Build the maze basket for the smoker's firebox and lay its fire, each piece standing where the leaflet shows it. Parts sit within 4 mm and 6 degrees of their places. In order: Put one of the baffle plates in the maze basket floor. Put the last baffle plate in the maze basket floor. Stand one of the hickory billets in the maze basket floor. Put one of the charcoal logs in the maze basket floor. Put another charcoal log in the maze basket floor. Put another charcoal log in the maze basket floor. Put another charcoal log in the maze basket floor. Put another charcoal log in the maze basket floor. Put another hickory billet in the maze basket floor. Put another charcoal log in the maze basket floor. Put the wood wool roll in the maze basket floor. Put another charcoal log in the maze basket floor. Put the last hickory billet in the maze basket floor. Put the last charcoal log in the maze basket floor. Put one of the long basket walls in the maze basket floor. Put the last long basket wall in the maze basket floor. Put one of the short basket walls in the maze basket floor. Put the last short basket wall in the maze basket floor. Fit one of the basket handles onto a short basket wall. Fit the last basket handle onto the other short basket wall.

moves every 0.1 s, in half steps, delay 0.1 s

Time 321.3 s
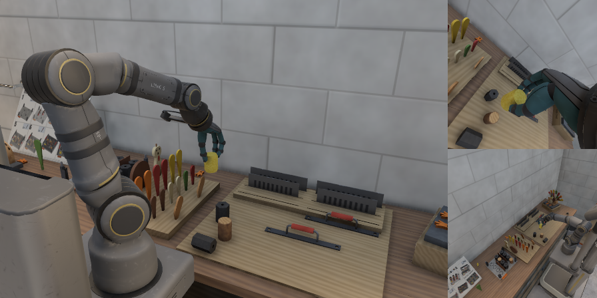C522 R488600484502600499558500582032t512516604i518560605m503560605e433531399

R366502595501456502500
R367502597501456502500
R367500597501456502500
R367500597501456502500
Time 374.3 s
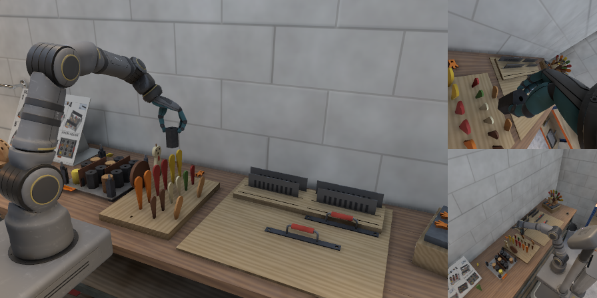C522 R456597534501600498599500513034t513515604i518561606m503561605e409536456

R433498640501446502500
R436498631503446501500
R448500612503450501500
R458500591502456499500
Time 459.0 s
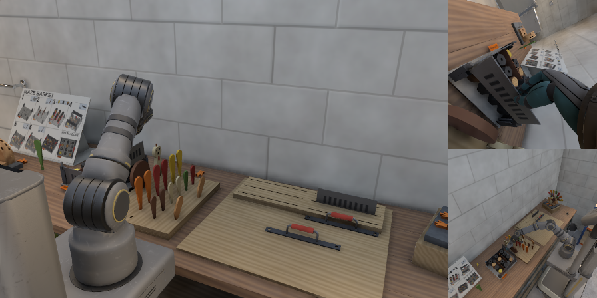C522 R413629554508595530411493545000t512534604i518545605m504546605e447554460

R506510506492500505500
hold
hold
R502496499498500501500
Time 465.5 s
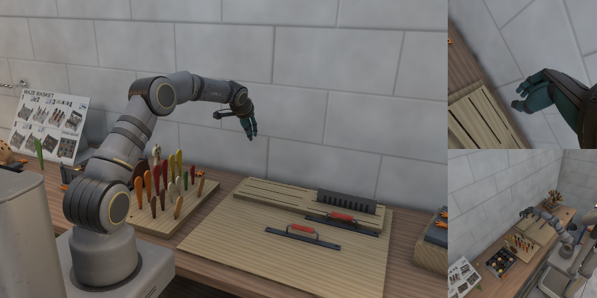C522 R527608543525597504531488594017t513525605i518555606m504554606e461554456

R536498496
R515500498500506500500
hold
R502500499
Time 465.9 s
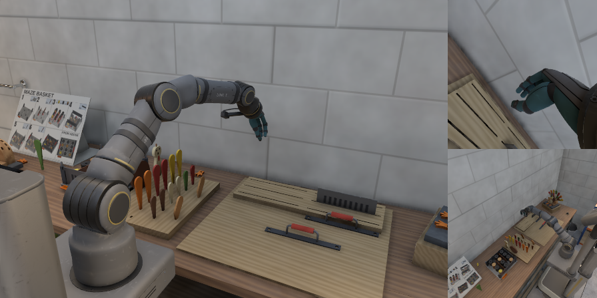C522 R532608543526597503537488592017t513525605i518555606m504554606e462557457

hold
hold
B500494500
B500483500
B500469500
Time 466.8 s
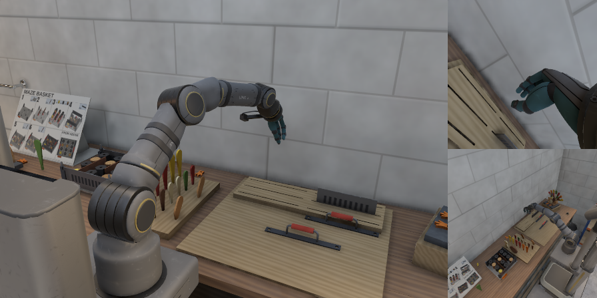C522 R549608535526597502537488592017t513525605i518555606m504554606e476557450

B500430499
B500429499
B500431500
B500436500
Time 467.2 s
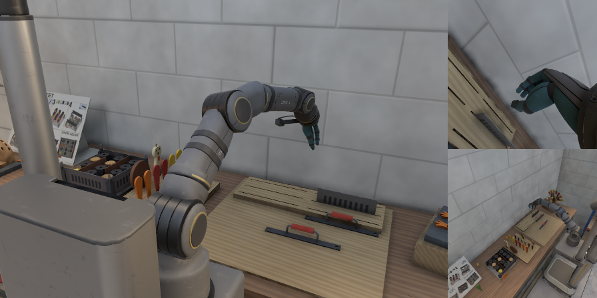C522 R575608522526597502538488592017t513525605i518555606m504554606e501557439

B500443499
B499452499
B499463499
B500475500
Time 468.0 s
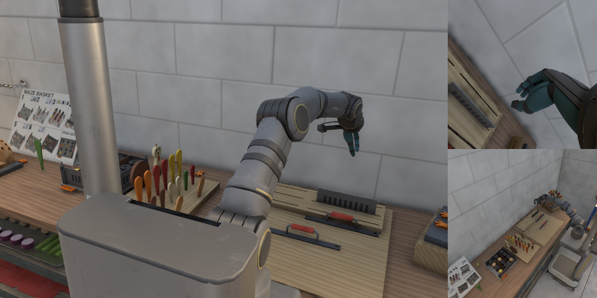C522 R599608511526597502538488592017t513525605i518555606m504554606e529557426

hold
R503526501
R501554502
R501590502
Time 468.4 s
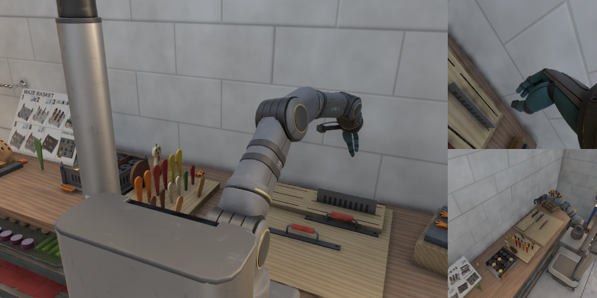C522 R599610511526597502538488592017t513525605i518555606m504554606e529557426

R503610501
R502618499
R502618499
R499604498
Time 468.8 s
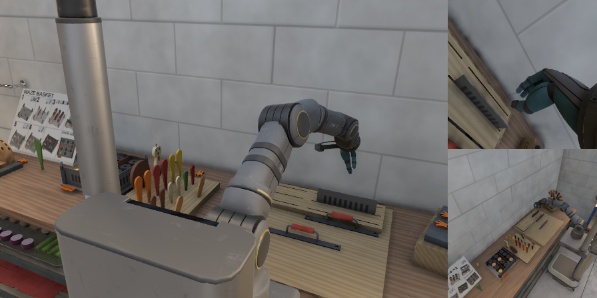C522 R599627511526597502538488592017t513525605i518555606m504554606e531562429

R500586500
R499556498
R499532498
hold
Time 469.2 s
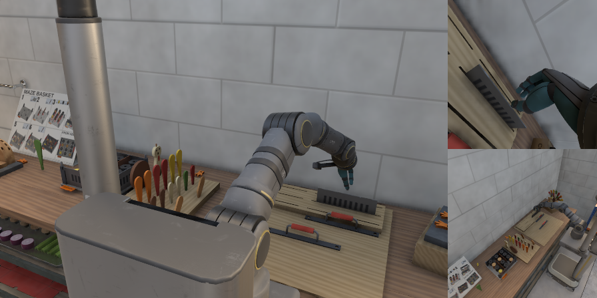C522 R599638511526597502538488592017t513525605i518555606m504554606e533566430

hold
hold
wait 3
R501512502501498502500
R502524503t500503500i499495500m500497500
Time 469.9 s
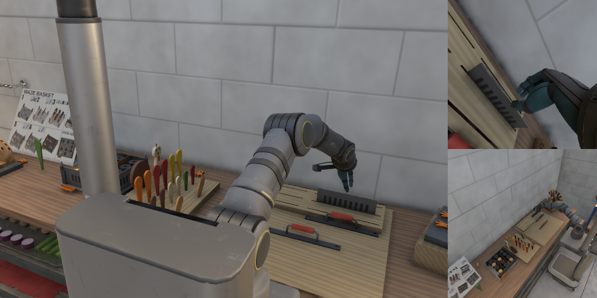C522 R599639511526597502537488592017t513525605i518555606m504554606e533566430

R502538503t500505500i499493500m500494500
R501542502t500505500i500493500
R500538500t500505500i500492499m500494499
R500532500t500505500i500493499m500494499
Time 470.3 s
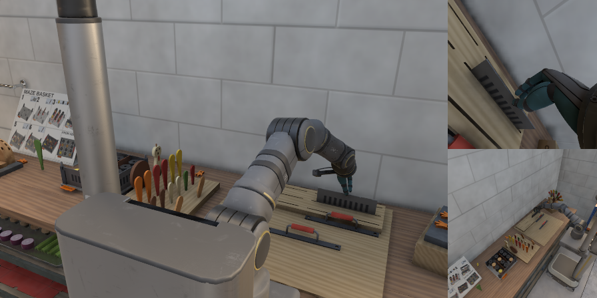C522 R599645512525597503537488592006t513530605i518547606m504548605e535569430

R502520499t500505500m500495500
Rt500500499i500499500m500495500
Rt500504499i500496499m500501500
Rt501509496i499493497m500500498
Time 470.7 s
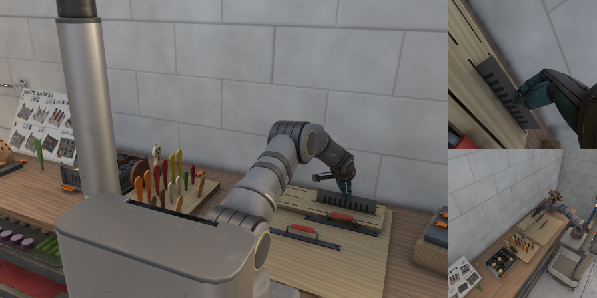C522 R599647512525597503537488592001t513531605i518544606m503544606e536570431

R500502500t501515495i499490496m500498498
hold
Rt501512496i499490496
hold
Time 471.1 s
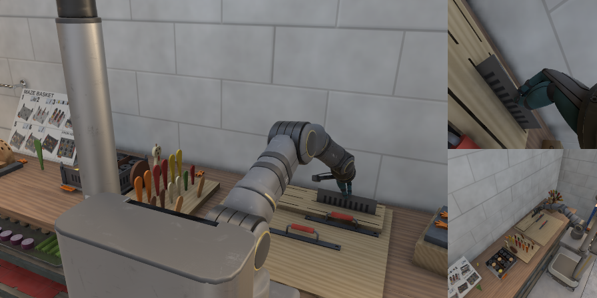C522 R599648512525597503537488592000t513533604i517544606m503545605e536571431

R500500500i499489495
R500496500
R500490500
R500484500
R500478500
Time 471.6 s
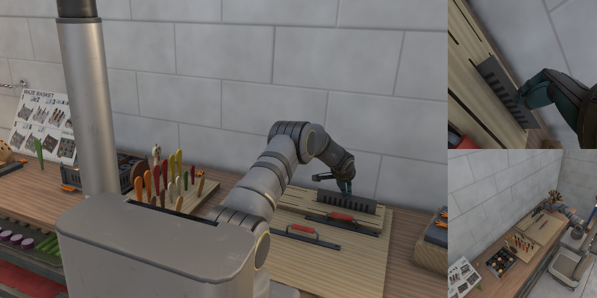C522 R599647512525597503537488592000t512533604i517544605m503544605e535570431

R502472499
R502468499
R502466499
R500466500
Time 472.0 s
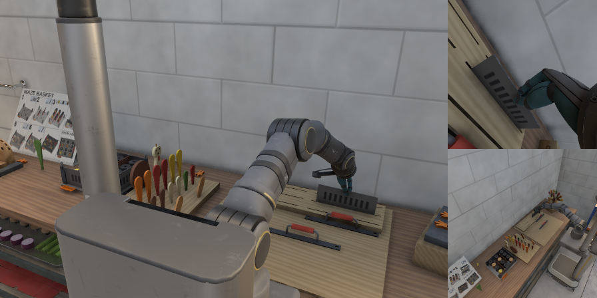C522 R599643512525597503537488592000t512533604i517544605m503544605e535568430

R500474500
hold
hold
hold
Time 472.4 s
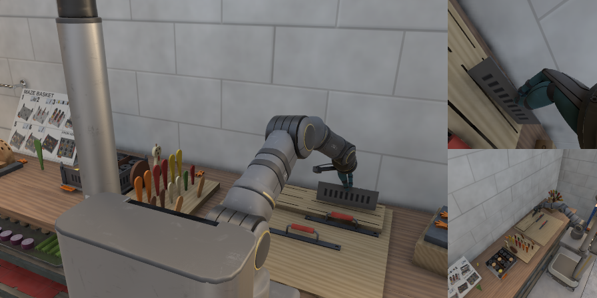C522 R599640512525597503537488592000t512533604i517543605m503545605e534567430

hold
R499486498
R499476498
R499460498
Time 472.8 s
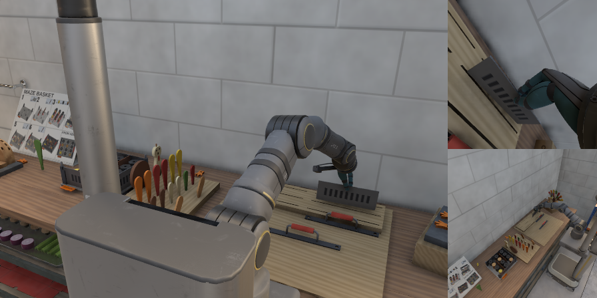C522 R599640512525597503537488592000t512533604i517543605m503545605e534567430

R501448497i500491496
R502426499
R500404500
R500378500500494500500m500496498
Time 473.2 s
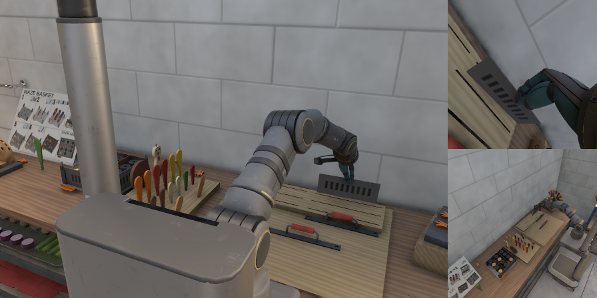C522 R599630512525597503537488592000t512533604i518543605m503545605e532563428

R499358498499488498500
R496346498499476498500
R487346499499466498500
R454366503499458498500
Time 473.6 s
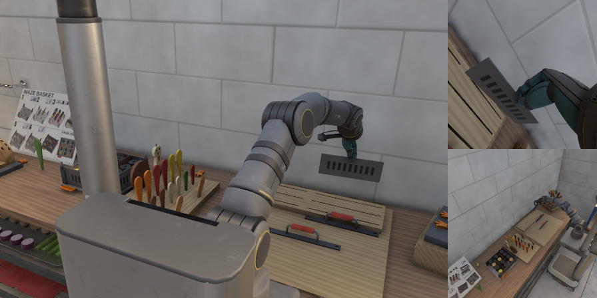C522 R599612512525597504530488594000t512533604i518543605m503545605e532558426

R419392507499454498500e481454470
R382428511499452498500e462446470
R359458514499450498500
R349482516499450498500
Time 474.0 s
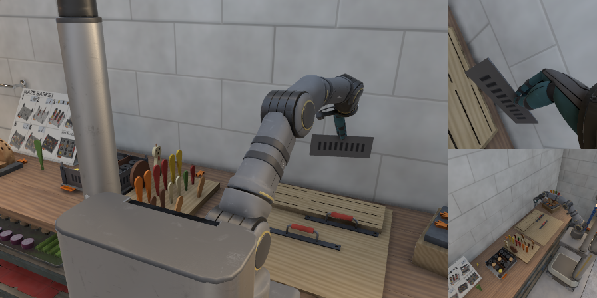C522 R585595514525596511504488599000t512533604i518543605m503545605e528550420

R346492515499450498500
R344498516499452498500
R343498515500452500500
R346498515500452500500
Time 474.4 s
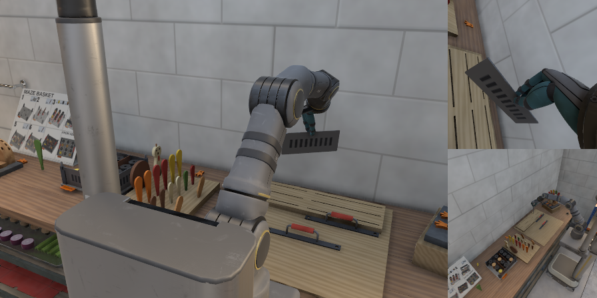C522 R561595517522596516479488597000t512533604i518543605m503545605e523544415

R346498515499450498500
R344498516497450499500
R344498516497450499500
R344498516497452499500
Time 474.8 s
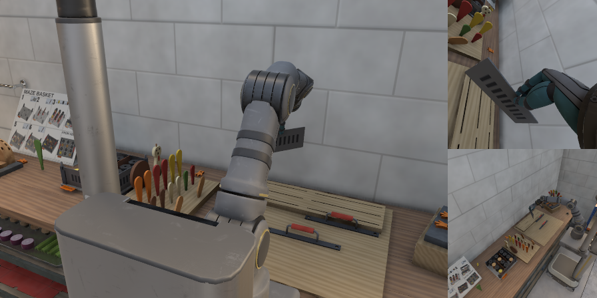C522 R541595519519596520457489590000t512533604i518543605m503545605e520542414

R346498515499452498500
R346498515499452498500
R346498515500450500500
R347496517500450500500
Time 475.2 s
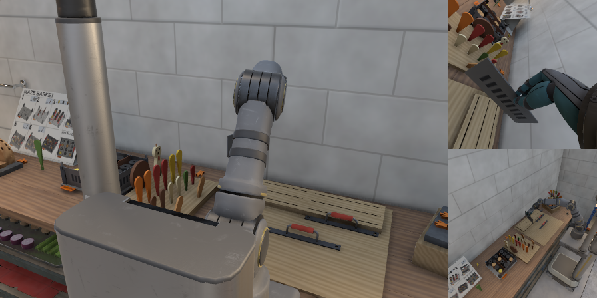C522 R517595522514596524436491576000t512533604i518543605m503545605e516542416

R347498517500450500500t502512495i499492497m501495497
R354498517499452498500
R365498515499452498500
R386498511499456498500
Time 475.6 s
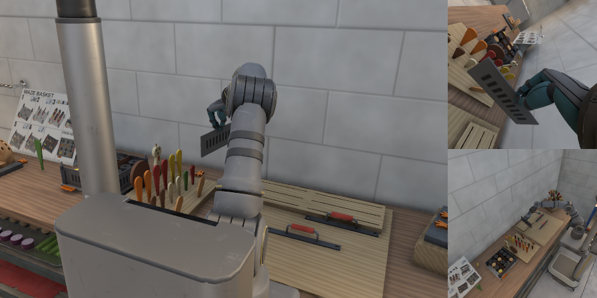C522 R491595525508596526417492555000t513533604i517543605m503544604e511547423

R408498509500460500500
R441498504
R468498502
R488496500500494500500
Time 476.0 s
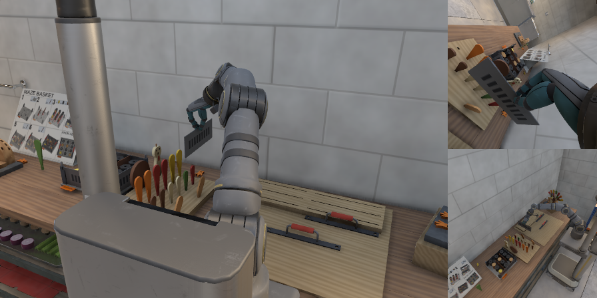C522 R479595527504596527409492540000t513533604i517543605m503544604e509552428

hold
hold
hold
hold
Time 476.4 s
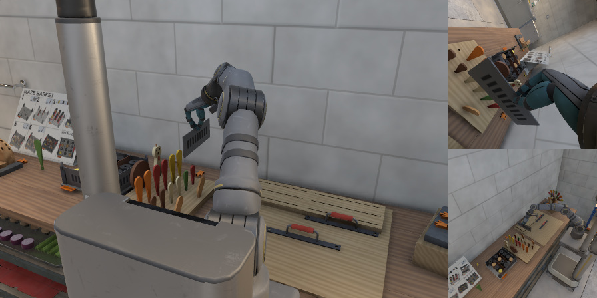C522 R478595527503596527408492539000t513533604i517543605m504544604e509552428

B500504500
B500511500
B500521500
B500529500
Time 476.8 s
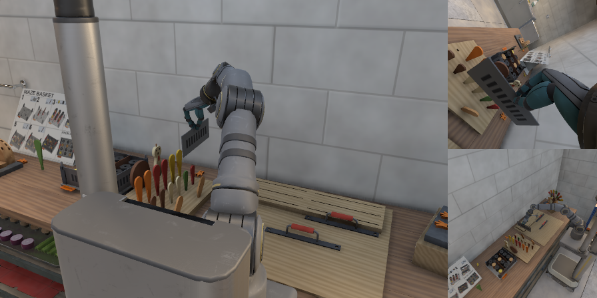C522 R475595528503596527408492539000t513533604i517543605m504544604e505552430

B500538500
B500545500
B500553499
B500559499
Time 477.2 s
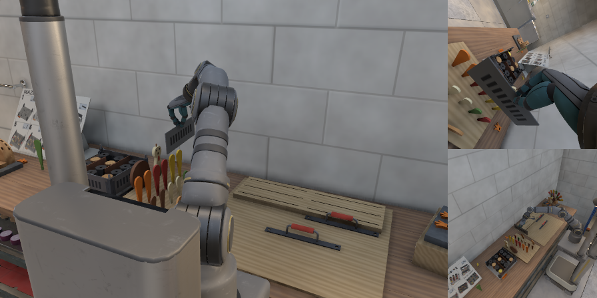C522 R462595534503596527408492539000t513533604i517543605m504544604e494552435

B500564500
B500569500
B500573500
B500575500
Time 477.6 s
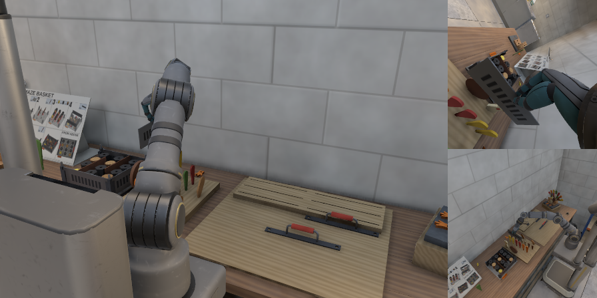C522 R435595547503596527408492539000t513533604i517543605m504544604e465552449

B500576500
B500577499
B500577499
B500576500
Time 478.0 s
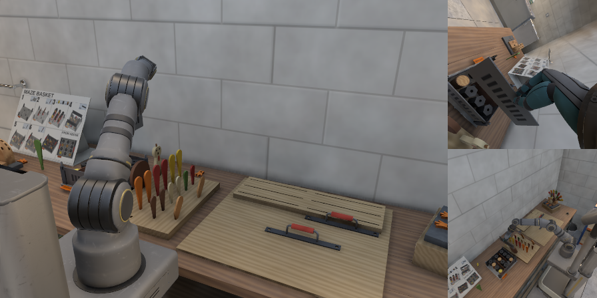C522 R407595560503596527408492539000t513533604i517543605m504544604e437552462

B500573500
B500569500
B500564499
B500559499
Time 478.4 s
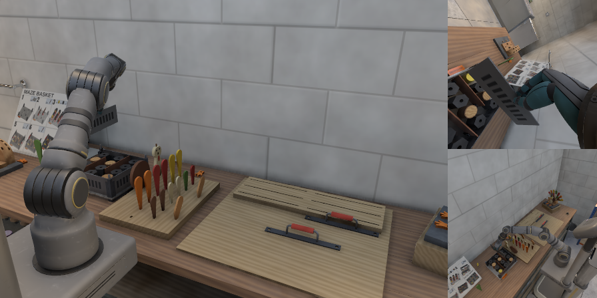C522 R382595572504596527408492539000t513533604i517543605m504544604e412552473

B500553500
B500546500
B500538500
B500529500
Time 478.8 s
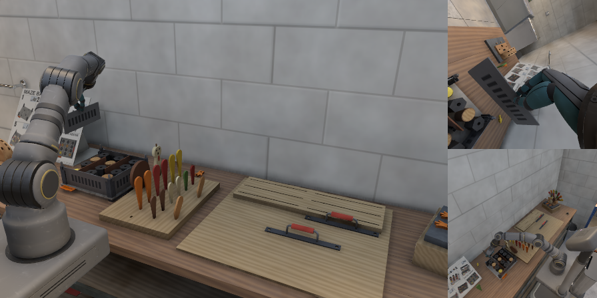C522 R365595580504596527408493539000t513533604i517543605m504544604e395552482

B500521500
B500512500
hold
hold
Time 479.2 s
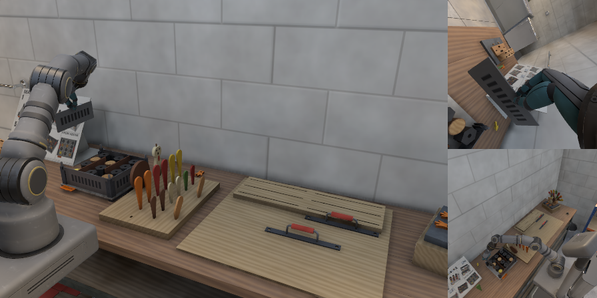C522 R359595582504596527408493539000t513533604i517543605m504544604e389552484

hold
hold
hold
hold
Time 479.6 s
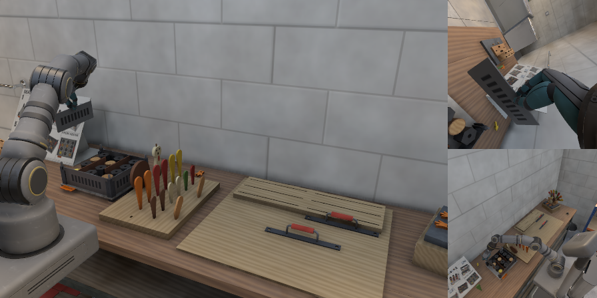C522 R359595582504596527408492539000t513533604i517543605m504544604e389552484

hold
R510514494500502500500
R515534490
R518564491498504501500
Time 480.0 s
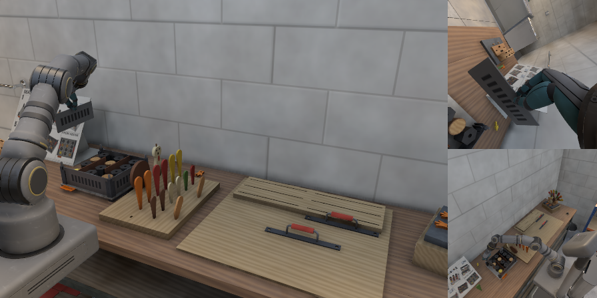C522 R360597582504596527409493540000t513533604i517543605m504544604e390552484

R513584494498506501500
R507596496498506501500
R503596498498506501500
R501586497498506501500
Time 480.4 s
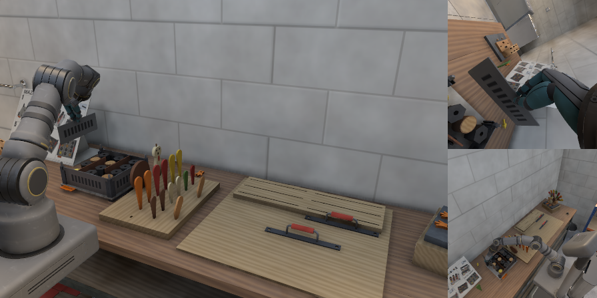C522 R361610581504597526410492542000t513533604i517543605m504544604e392552484

R503572498498506501500
R502546499
hold
hold
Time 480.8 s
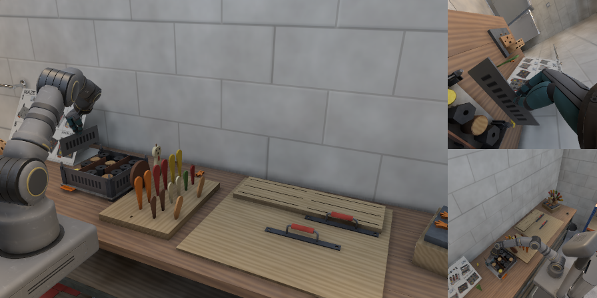C522 R362620581504597525411492545000t513533604i517543605m504544604e393554485

hold
hold
R500508496505500497500
R498520494510498496500
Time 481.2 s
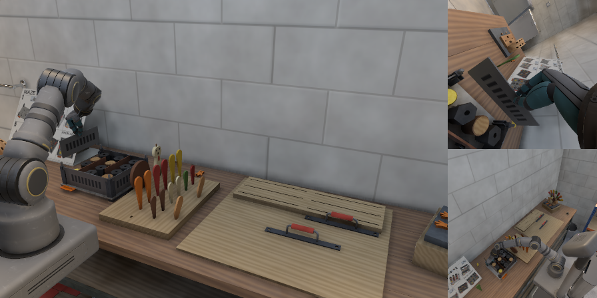C522 R362620581504597525411492545000t513533604i517543605m504544604e393555485

R498534494
R500542496
R501536494t502512496i500491496m500497498
R500526496
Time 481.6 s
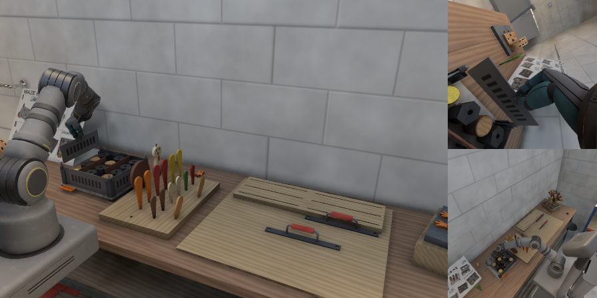C522 R361625581505596529410492544000t513533604i517543605m504544604e394555485

R501518497495500503500
R504514502492500505500
R506510506490500504500
hold
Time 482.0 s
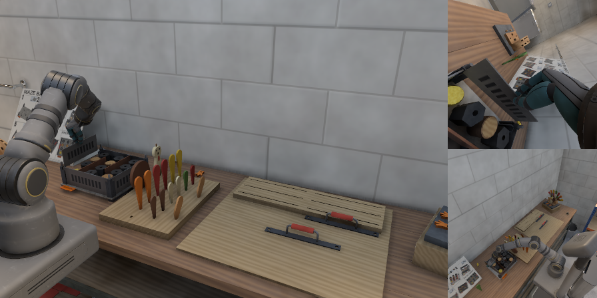C522 R361629581504597526410492544000t513532604i519542605m503545604e395557487

hold
hold
hold
R502496499503510501500
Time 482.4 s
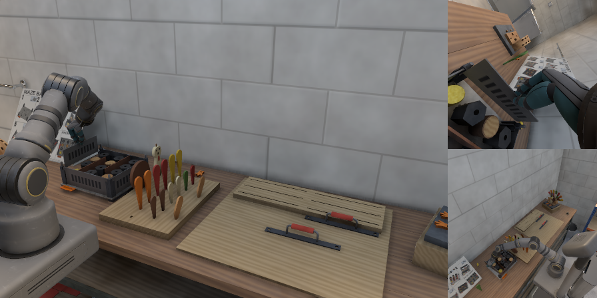C522 R361629581504597524410492544000t513532604i519542605m503545604e394558488

R501496502503518501500
R501498502504520500500
R500500500503516501500
R502506499
